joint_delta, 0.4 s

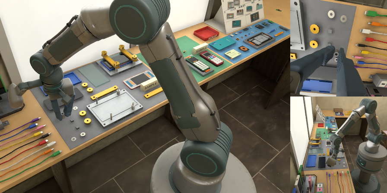R joints -4 28 105 0 47 36, 559 33 46, 0 0 -100, 54 84 0, 13. Torso joints 38. Base. Camera 22 474 760, 30 -67 -68, -88 -47 6

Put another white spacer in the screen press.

R594443539501520568495 B500500500
